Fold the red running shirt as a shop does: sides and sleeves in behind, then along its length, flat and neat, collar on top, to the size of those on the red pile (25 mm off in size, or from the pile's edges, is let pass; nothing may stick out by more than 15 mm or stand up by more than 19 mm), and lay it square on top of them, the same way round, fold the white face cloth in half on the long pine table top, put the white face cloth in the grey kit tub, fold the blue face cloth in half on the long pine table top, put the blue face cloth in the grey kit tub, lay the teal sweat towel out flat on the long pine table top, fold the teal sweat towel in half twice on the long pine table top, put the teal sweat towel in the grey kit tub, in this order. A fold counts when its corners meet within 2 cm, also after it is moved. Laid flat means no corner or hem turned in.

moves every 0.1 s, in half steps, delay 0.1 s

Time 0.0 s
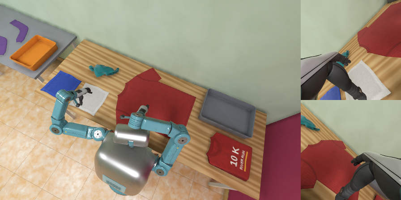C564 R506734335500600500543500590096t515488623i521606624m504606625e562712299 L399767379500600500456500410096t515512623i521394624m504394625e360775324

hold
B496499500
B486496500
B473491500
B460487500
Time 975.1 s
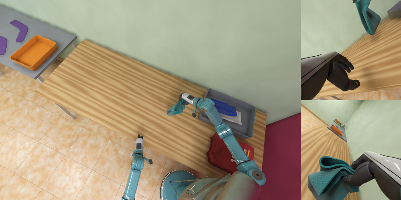C564 R577743368485597518436476573006t518531626i522552626m504552626e650748316 L505784300500597526501526403037t515479624i521427626m504427625e493760195

hold
hold
R505500501
R511500503
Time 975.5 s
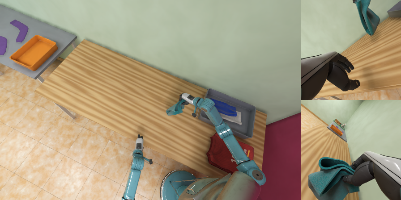C564 R577743368485597518436476573006t518531626i522552626m504552626e650748316 L505784300500597526501526403037t515479624i521427626m504427625e493760195

R520498506500498500500
R529496508
R538498512501496502500
R547498516
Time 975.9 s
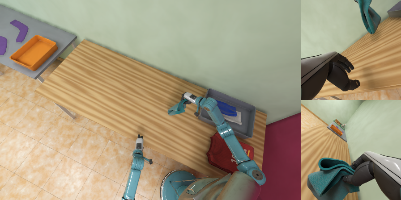C564 R582743369484597518436476573006t518531626i522552626m504552626e652749317 L505784300500597526501526403037t515479624i521427626m504427625e493760195

R559498520501496502500
R568496520501496502500
R577496523501494502500
R584498526503494501500
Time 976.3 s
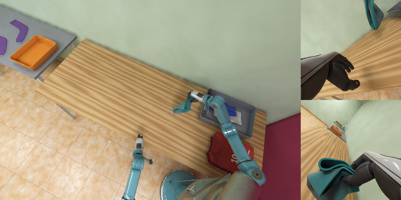C564 R595742374482597519434474571006t518531626i522552626m504552626e661751318 L505784300500597526501526403037t515479624i521427626m504427625e493760195

R592498528503494501500
R595498526501494502500
R593498526501492502500
R590498525501492502500
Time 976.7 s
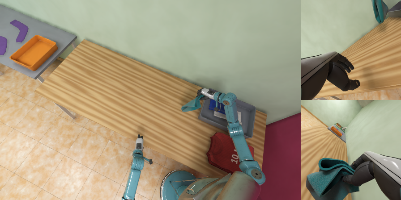C564 R614742379480596519431472567006t518531626i522553626m504552626e674753318 L506784300500597526501526403037t515479624i521427626m504427625e493760195

R586500523502492503500
R581500518502494503500
R575500515503494501500
R569500514503494501500
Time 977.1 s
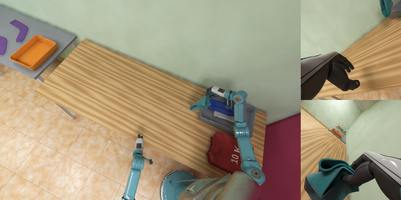C564 R632742384477595520428470563006t519531626i522553626m504552626e684753317 L506784300500597526501526403037t515479624i521427626m504427625e493760195

R566500509501494502500
R565500507501494502500
R564502506501494502500
R564504506501494502500
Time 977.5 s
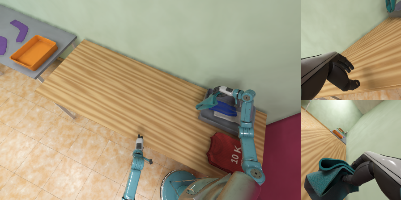C564 R646742386475595520426468559006t519532626i522553626m504552626e692752316 L506784300500597526501526403037t515479624i521427626m504427625e493760195

R561504505500494500500
R559504504500494500500
R555504502501494502500
R549506500501494502500
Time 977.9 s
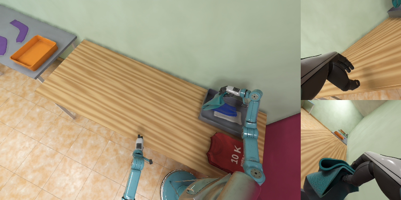C564 R658743387474595519424467556005t519532626i522553626m504552626e698751314 L505784300500597526501526403037t515479624i521427626m504427625e493760195

R543508502
R536510502500496500500
R527510502503494501500
R519508500503494501500
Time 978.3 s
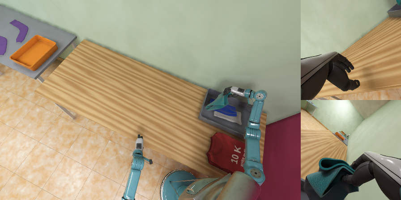C564 R667744387472594519422467553005t519532626i522553626m504552626e702751312 L505784300500597526501526403037t515479624i521427626m504427625e493760195

R512512500501496502500
R507516500
R505520501501500502500
R503524501
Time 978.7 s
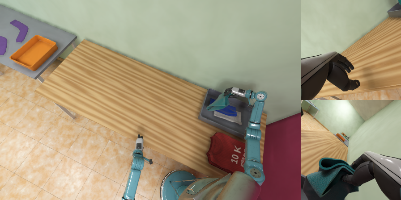C564 R669747387471594519421465551005t519532626i522553626m504552626e703752312 L505784300500597526501526403037t515479624i521427626m504427625e493760195

R503526501501500502500
R503528501
R502528499501500502500
R500524500
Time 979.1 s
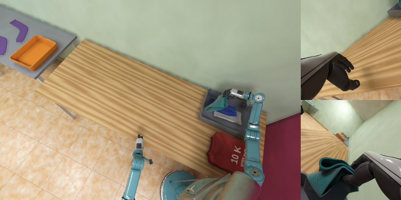C564 R670753387470593520422464551005t519532626i522553626m504552626e704755310 L506784300500597526501526403037t515479624i521427626m504427625e493760195

R500522500501498502500
R500518500
R500516500501500502500
R500512500
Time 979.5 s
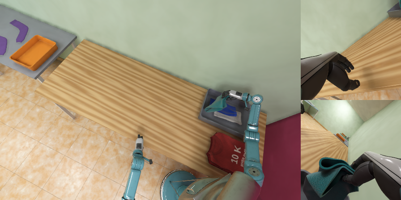C564 R670757387469593520422463550005t519532626i522553626m504552626e705758308 L506784300500597526501526403037t515479624i521427626m504427625e493760195

R500508500
R500504500
hold
hold
